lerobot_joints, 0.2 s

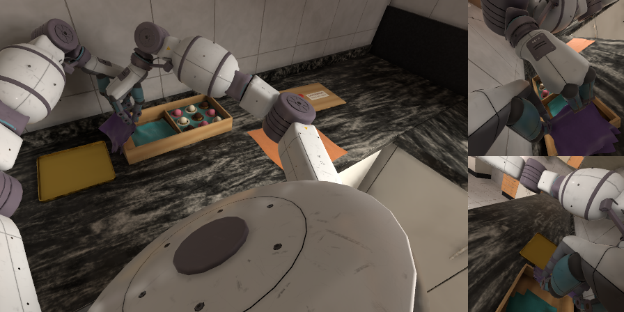R joints 126 27 -73 70 -66 83 131, 840 -22 139, 0 0 -100, -8 100 0, 0, tips 21 47 153, 25 67 155, 8 56 78. L joints 128 15 -73 47 109 -82 -52, 936 -10 141, 1 0 -100, -7 100 0, 0, tips 22 -48 152, 25 -68 154, 9 -56 79. Torso joints 309. Base. Camera 95 45 662, 61 -38 -70, -47 -88 7
{"right_j1.pos": 126.2, "right_j2.pos": 26.8, "right_j3.pos": -73.1, "right_j4.pos": 70.0, "right_j5.pos": -66.4, "right_j6.pos": 83.1, "right_j7.pos": 130.7, "right_grip.pos": 0, "right_thumb_x.pos": 20.7, "right_thumb_y.pos": 47.1, "right_thumb_z.pos": 152.6, "right_index_x.pos": 24.8, "right_index_y.pos": 66.6, "right_index_z.pos": 154.7, "right_middle_x.pos": 8.4, "right_middle_y.pos": 55.6, "right_middle_z.pos": 78.2, "left_j1.pos": 128.0, "left_j2.pos": 14.7, "left_j3.pos": -72.7, "left_j4.pos": 47.1, "left_j5.pos": 109.1, "left_j6.pos": -82.3, "left_j7.pos": -52.4, "left_grip.pos": 0, "left_thumb_x.pos": 21.8, "left_thumb_y.pos": -47.8, "left_thumb_z.pos": 151.9, "left_index_x.pos": 24.8, "left_index_y.pos": -67.8, "left_index_z.pos": 153.6, "left_middle_x.pos": 8.9, "left_middle_y.pos": -55.8, "left_middle_z.pos": 78.6, "t1.pos": 309.0, "forward.pos": 0.0, "left.pos": 0.0, "turn_left.pos": 0.0}

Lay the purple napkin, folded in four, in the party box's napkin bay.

{"right_j1.pos": 125.4, "right_j2.pos": 27.7, "right_j3.pos": -73.2, "right_j4.pos": 70.5, "right_j5.pos": -66.5, "right_j6.pos": 82.9, "right_j7.pos": 129.9, "right_grip.pos": 0, "right_thumb_x.pos": 22.8, "right_thumb_y.pos": 64.0, "right_thumb_z.pos": 146.8, "right_index_x.pos": 27.8, "right_index_y.pos": 49.6, "right_index_z.pos": 147.7, "right_middle_x.pos": 8.4, "right_middle_y.pos": 55.4, "right_middle_z.pos": 78.7, "left_j1.pos": 128.2, "left_j2.pos": 14.0, "left_j3.pos": -74.8, "left_j4.pos": 46.6, "left_j5.pos": 110.5, "left_j6.pos": -80.8, "left_j7.pos": -52.8, "left_grip.pos": 0, "left_thumb_x.pos": 22.9, "left_thumb_y.pos": -61.8, "left_thumb_z.pos": 147.0, "left_index_x.pos": 26.8, "left_index_y.pos": -55.1, "left_index_z.pos": 149.0, "left_middle_x.pos": 8.9, "left_middle_y.pos": -55.3, "left_middle_z.pos": 79.4, "t1.pos": 309.4, "forward.pos": 0.2, "left.pos": 0.0, "turn_left.pos": 0.0}
